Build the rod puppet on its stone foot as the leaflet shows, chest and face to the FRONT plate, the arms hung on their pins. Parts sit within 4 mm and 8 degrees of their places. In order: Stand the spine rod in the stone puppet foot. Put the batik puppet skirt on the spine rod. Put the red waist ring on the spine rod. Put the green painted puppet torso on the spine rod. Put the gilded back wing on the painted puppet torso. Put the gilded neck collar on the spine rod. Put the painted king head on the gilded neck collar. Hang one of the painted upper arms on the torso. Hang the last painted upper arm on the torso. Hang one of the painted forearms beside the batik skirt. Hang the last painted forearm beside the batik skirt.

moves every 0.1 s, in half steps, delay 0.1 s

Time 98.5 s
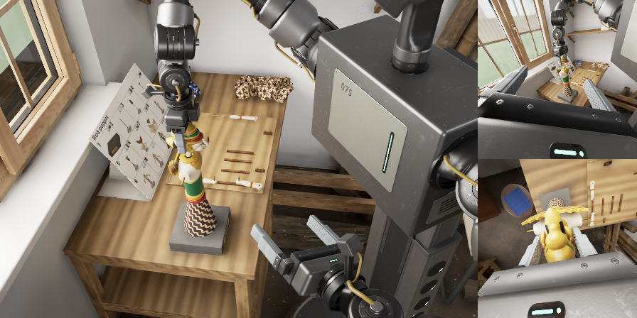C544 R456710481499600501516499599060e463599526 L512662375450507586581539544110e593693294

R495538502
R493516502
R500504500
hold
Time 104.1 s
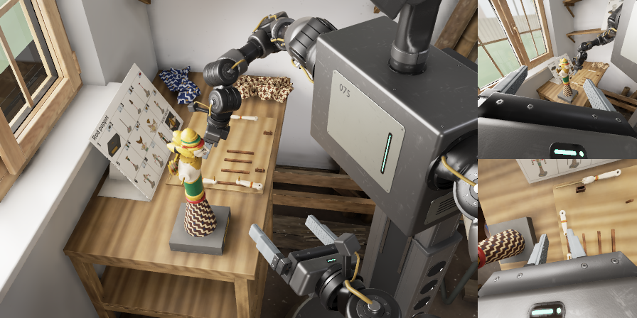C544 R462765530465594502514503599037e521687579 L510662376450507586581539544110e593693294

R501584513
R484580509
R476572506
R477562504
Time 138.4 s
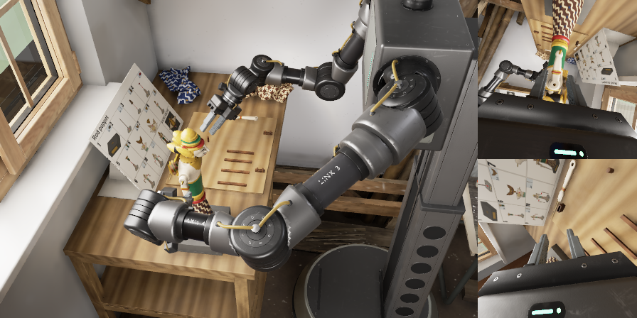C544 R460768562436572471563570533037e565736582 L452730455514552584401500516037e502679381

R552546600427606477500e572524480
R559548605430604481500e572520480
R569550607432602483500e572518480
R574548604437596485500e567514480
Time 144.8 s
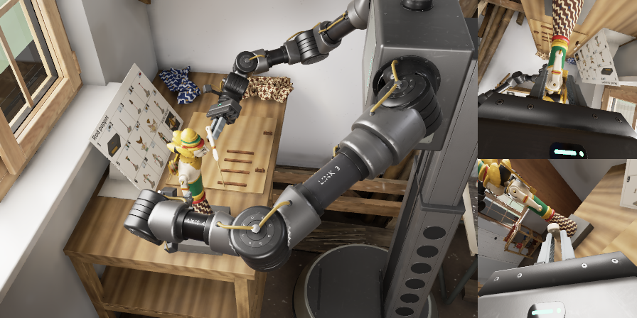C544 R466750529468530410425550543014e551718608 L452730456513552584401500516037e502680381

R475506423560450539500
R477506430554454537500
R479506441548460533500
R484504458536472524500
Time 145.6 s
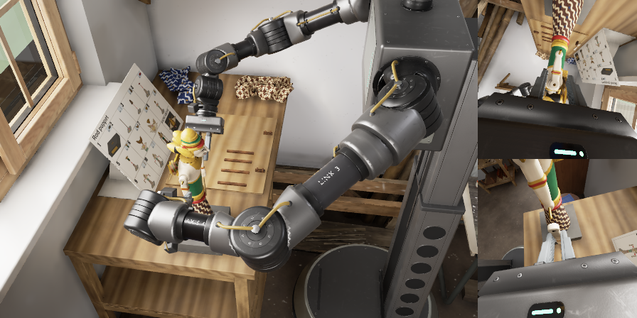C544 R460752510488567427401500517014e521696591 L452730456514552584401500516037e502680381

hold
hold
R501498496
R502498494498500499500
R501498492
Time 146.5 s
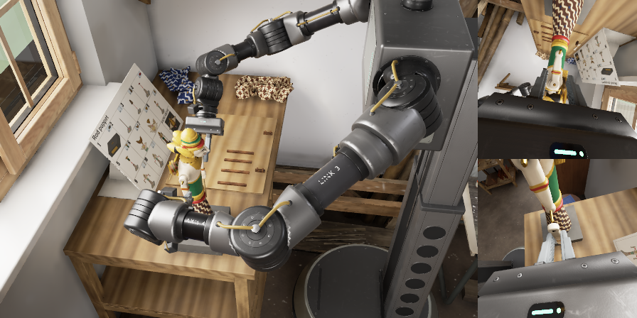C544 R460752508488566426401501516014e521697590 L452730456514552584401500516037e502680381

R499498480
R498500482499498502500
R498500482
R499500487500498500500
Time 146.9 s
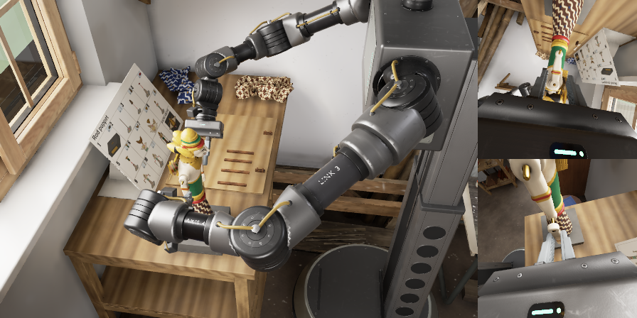C544 R460752504488566426401500516014e520697588 L452730456514552584401500516037e502680381

R502498490
R502498494
hold
R500498500
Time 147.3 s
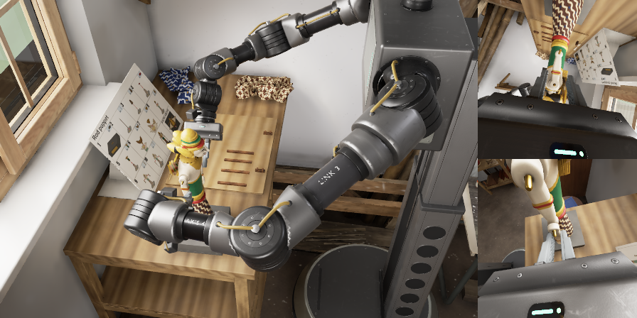C544 R459752502489566426401500515014e519696586 L452730456514552584401500516037e502680381

hold
R500500500
hold
R500502500
R502502501
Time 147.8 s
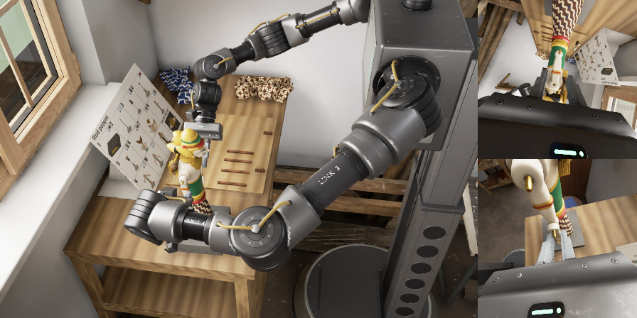C544 R459752502489566426401500515014e519696586 L452730456514552584401500516037e502680381

hold
hold
R500500500
hold
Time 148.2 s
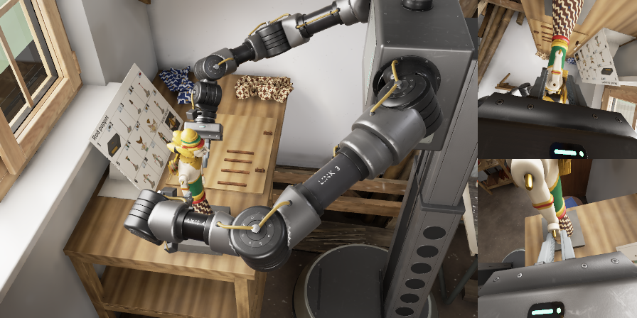C544 R460752502489566426401500515014e519696586 L452730456514552584401500516037e502680381

hold
R500500500500500500515
hold
hold
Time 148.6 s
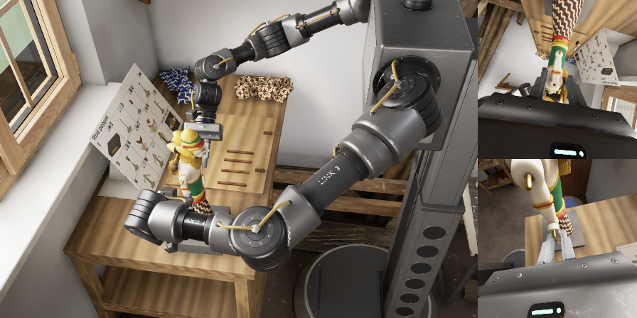C544 R459752502489566426401500515014e519696586 L452730456514552584401500516037e502680381

hold
hold
hold
R501492509
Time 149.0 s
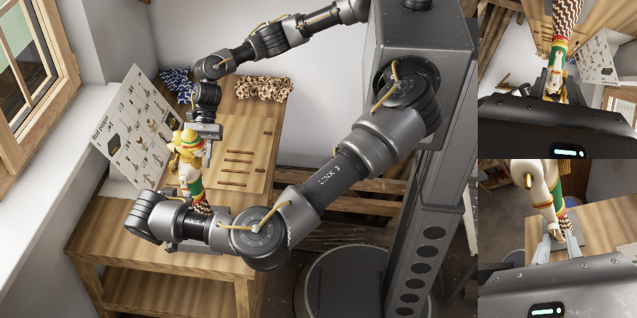C544 R459752502489566426401500515029e519696586 L452730456514552584401500516037e502680381

R504480523
R506470534
R507466539
R504472529
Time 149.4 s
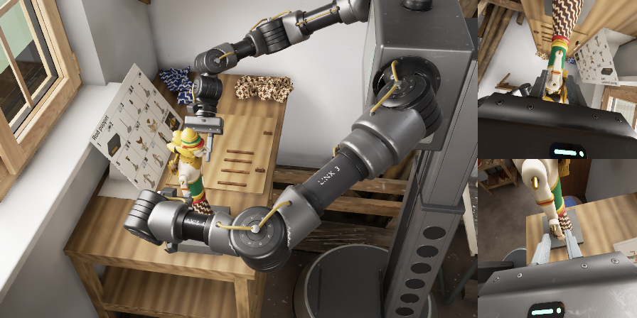C544 R460748506489566426401500515029e520695590 L452730456514552584401500516037e502680381

R503484516
hold
hold
hold
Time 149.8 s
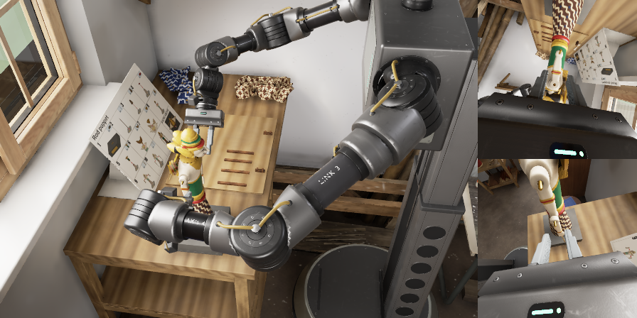C544 R461745509489566426401500515029e520694593 L452730456514552584401500516037e502680381

R502508505501510498500e515518506 L501502498500508504500
R508520514501522496500e530536516 L500506494498518510500
R516540527504542495500 L500516489495532519500e458452538
R521552540507558494500 L499524485492546527500e442434564
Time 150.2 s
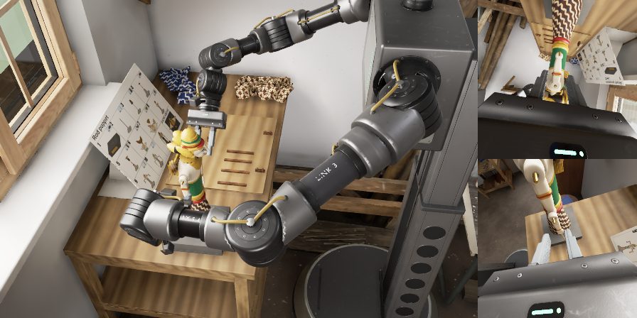C544 R462749511480568429404502529029e526700597 L452732454520554582404493527037e498675385

R527562548508572490500 L498528478491558535500
R530566552506578489500 L495528473490564539500
R533570555506582489500 L491530467488568543500
R536574558508584490500 L490534464488572545500
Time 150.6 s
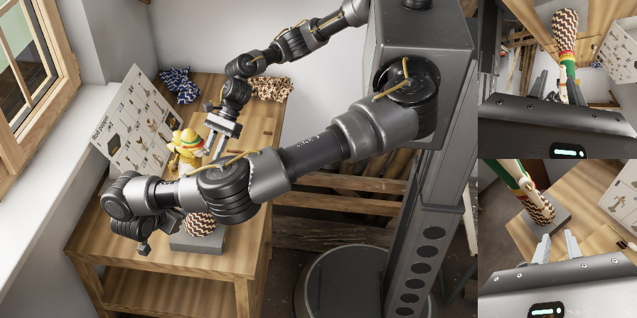C544 R467760520456572446426505567029e538711602 L452737450534564569423477559037e488665398

R539576561510588489500 L489536462488574545500
R543578563510590489500 L489536462488576545500
R542574558509586488500 L486538463487576546500
R542568554508578490500 L485538465487576546500e495476519
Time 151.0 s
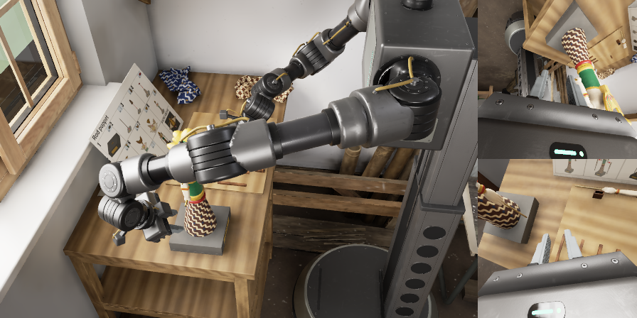C544 R475777534440579487484504599029e557725600 L449745441541582540478466591037e482656415

R533554542507562492500 L484538464487574546500e499486504
R523536530507542494500 L482536463488574545500e503494491
R511520517505522498500 L480534463488576545500e506498472
R504508506503508499500 L477534464488576545500e509500459
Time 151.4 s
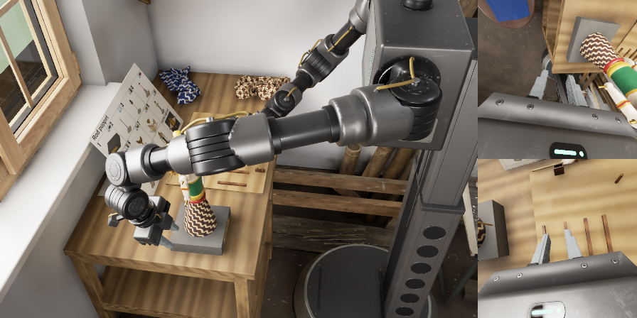C544 R480785540443582508515501599029e558727597 L446751435529594518529474592037e482654415

L478530468488570543500e512498449
L480524473490562539500e513498447
L484518481493548530500
L490512488497530520500
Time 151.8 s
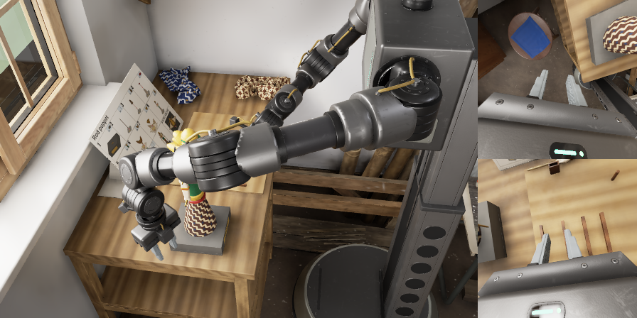C544 R480785541444582510517500599029e557727597 L441757429505600501574496567037e485654405

L493506495498516510500
hold
hold
hold
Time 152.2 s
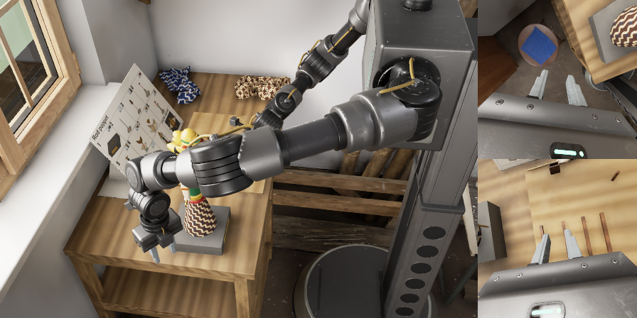C544 R480785541444582509517500599029e557727597 L440758428500600500579500561037e485654403

B501500498
B506500486
B514500468
R498502506 L496500505 B521499451
B524499443
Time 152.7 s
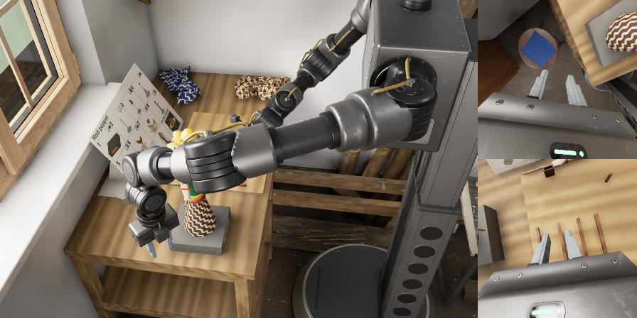C544 R480784545444582512521500598029e559727599 L436758435500600500581500558037e479654408

L495502509 B523499447
B519499458
B511500476
L505496491 B503500489
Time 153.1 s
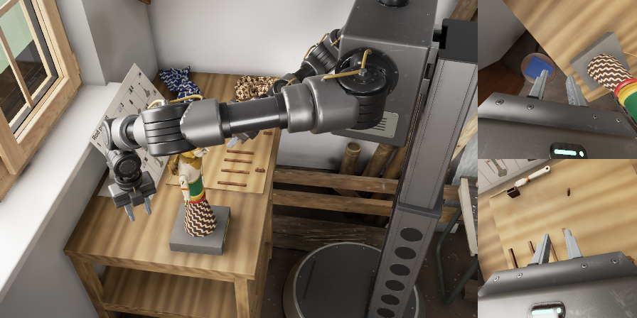C544 R479786567447582520535500594029e566727607 L419758465501600500589499545037e458654431

R503496493 L504498489 B500500487
B500500474
L500500504 B500500460
R499504508 L500500513 B500500448
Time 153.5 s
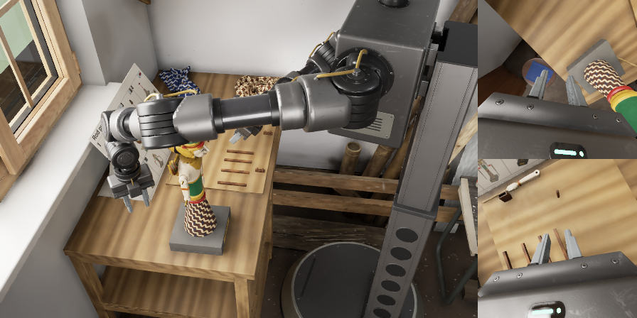C544 R484785573448582524541500591029e575727609 L417758474500600500592500540037e453654442

R502502507 B500500439
B500500431
B499500426
L500498500 B500500423
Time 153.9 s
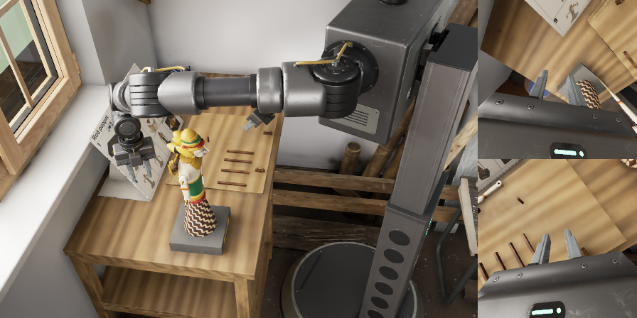C544 R497785590452582531555500584029e591727610 L415758503501600500597500525037e446654462

B500500423
R501500503500502500500 B500500424
B500500429
R501498498 B500500435
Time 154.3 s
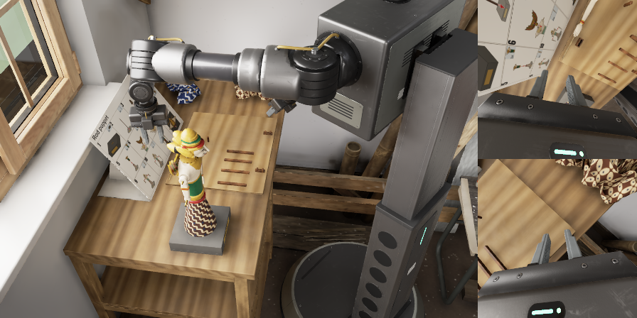C544 R520785609461582541573500569029e616727607 L421758543501600500600499502037e442654496

B500500446
L500500496 B500500456
B500500468
R496500499 L497502497 B500500481
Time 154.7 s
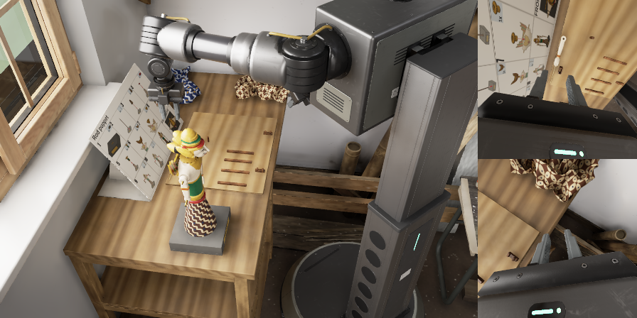C544 R540785619468582547583500555029e634727602 L431758570500600500599500486037e444654521

L497500497
R496498499500498500500 L498500495
hold
hold
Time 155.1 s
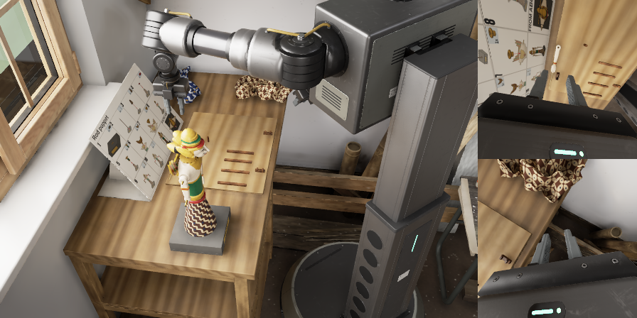C544 R544785621470582548585500553029e637727600 L433758575500600500598500482037e445654525

hold
L500508496501502498492
L498520489501504496500
L499538487502506494500
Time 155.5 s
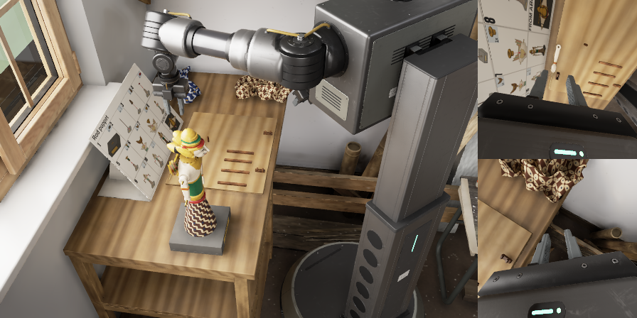C544 R544785621469582548585500553029e637727600 L433758575501600500598499482037e444654525

L502554494505506493500
L505570504
L506576513502500501500
L503580516498496506500
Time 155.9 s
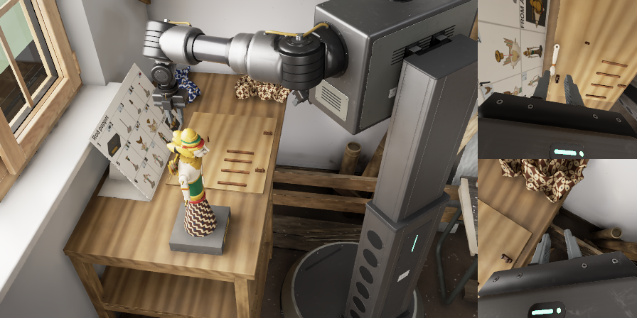C544 R543785620469582548585500553029e637727600 L433768573505600502598496479029e445661524

L498580512497494509500e541574532
R501500498 L496572505
L496562499
L496542499501498503500
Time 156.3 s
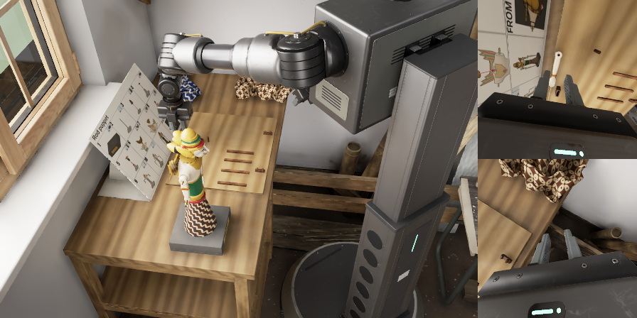C544 R544785621469582548585500553029e637727600 L433784576501600500598499481029e452675531

L500528500
hold
hold
L498500499
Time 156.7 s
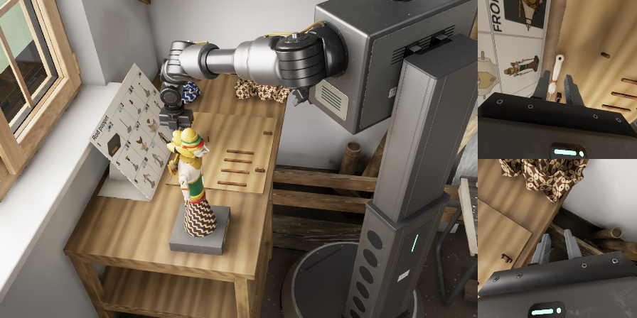C544 R544785620469582548585500553029e637727600 L433790576500600500598500482029e456680533

R500500500
hold
L500504500
L500512500
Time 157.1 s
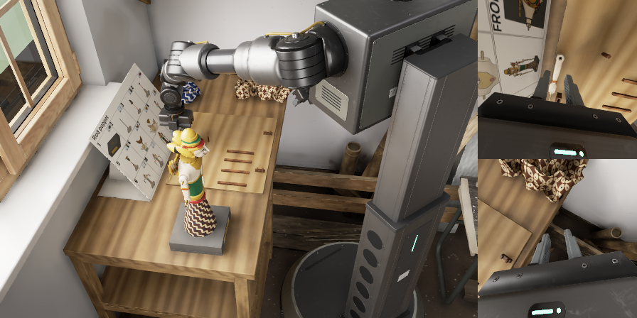C544 R544785620469582548585500553029e637727600 L433790575500600500598500482029e456680533

L501526498498500499500
L500542500
L500546500
L500538500
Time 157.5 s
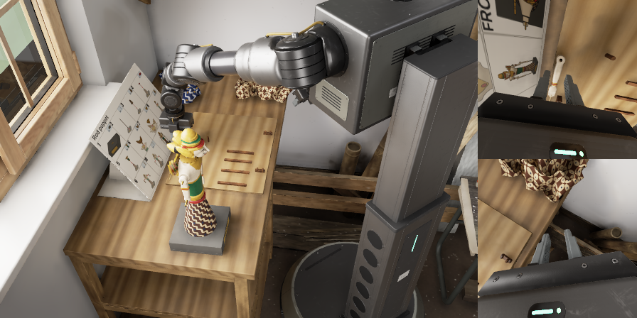C544 R544785620470582548585500553029e637727600 L433796575500600499598500482029e463688536

L500522500
hold
L498502499500500500500
hold
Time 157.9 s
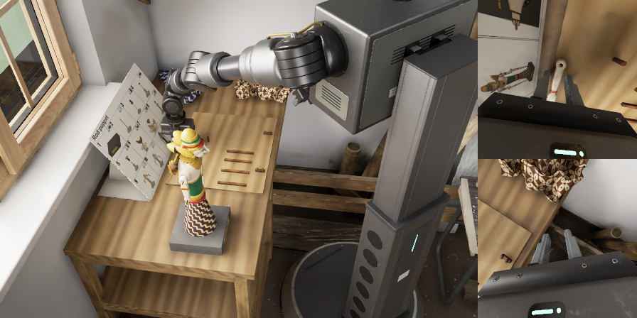C544 R544785620469582548585500553029e637727600 L433800575500600500598500482029e466692537

L500500500500500500471
hold
hold
hold
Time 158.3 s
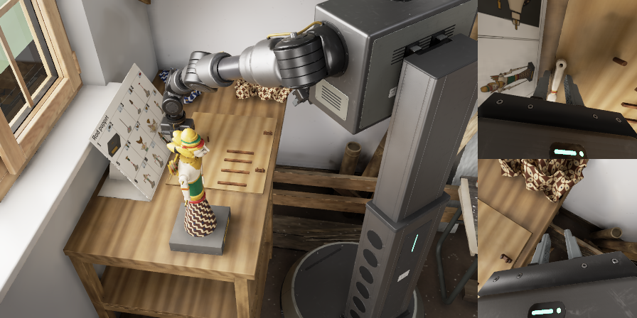C544 R544785620469582548585500553029e637727600 L433800575500600499598500482023e466692537

hold
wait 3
L500492500
L501480498
L498460495502500501500
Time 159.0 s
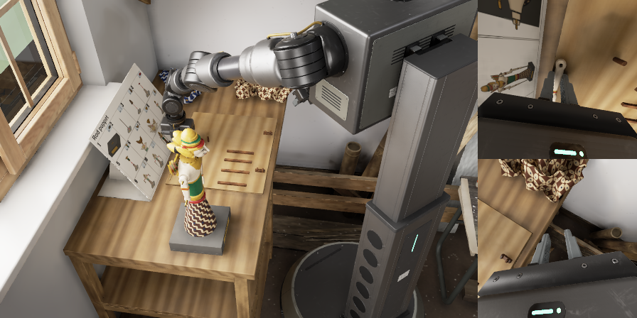C544 R544785620469582548585500553029e637727600 L433800575500600500598500482014e466692537

L494444487504500500500
L487428472510498502500
L483420455515496501500
L478416439522496504500
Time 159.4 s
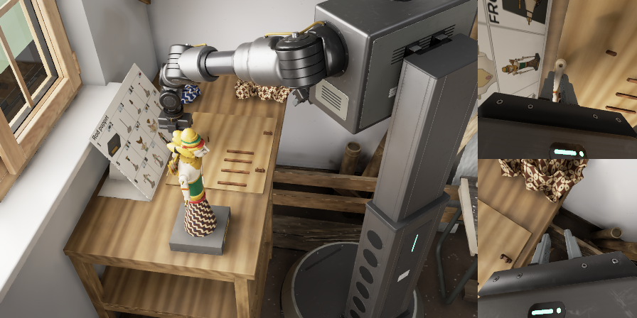C544 R544785621469582548585500553029e637727600 L432790573499600502598502483014e452680528

L477418425526494503500
L476422414528494504500
L478428411530494505500
L475434407532496506500
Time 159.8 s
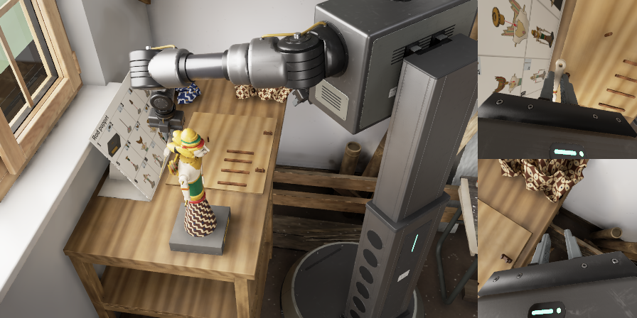C544 R544785620469582548585500553029e637727600 L427774559495598519599508487014e436665499

L471440406533496504500
L462444407535498502500
L455450404537500503500
L448460406540502502500
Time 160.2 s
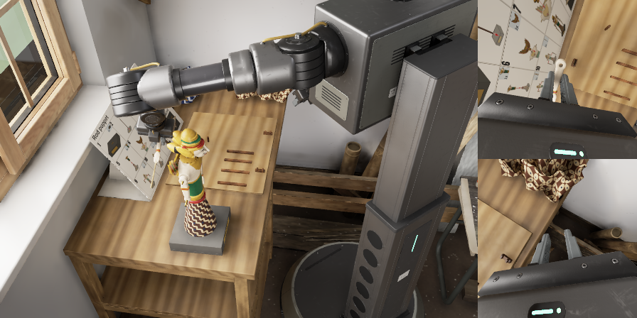C544 R544785620469582548585500553029e637727600 L422761541491591540599513492014e433659465

L446466405542502501500
L448470404543504499500
L454476400544506497500
L468482396544506495500
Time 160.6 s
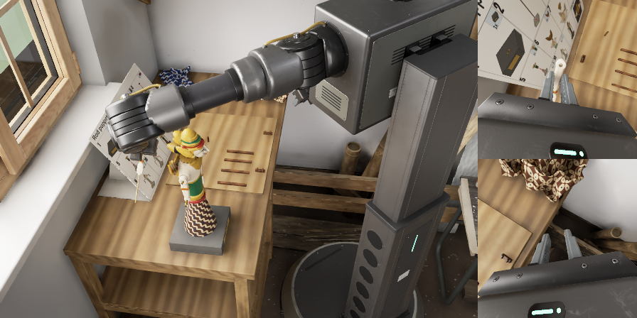C544 R544785620469582548585500553029e637727600 L411753520491575566599516495014e442656435

L482486393544508495500
L501490400539508493500
L512494411533508493500
L521496427526506493500e497554518
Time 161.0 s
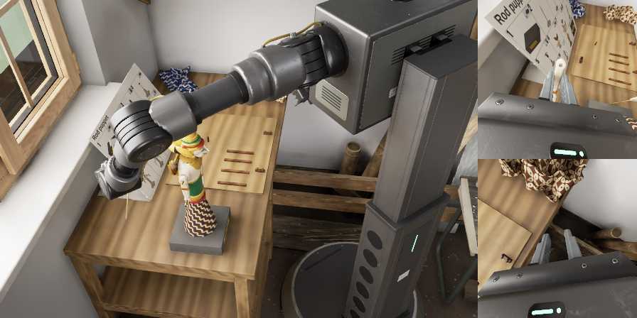C544 R544785620469582548585500553029e637727600 L407751502496556583599515495014e444657432

L523498449519506494500
L522502463515504495500
L519502473512504496500
L517502477510502495500
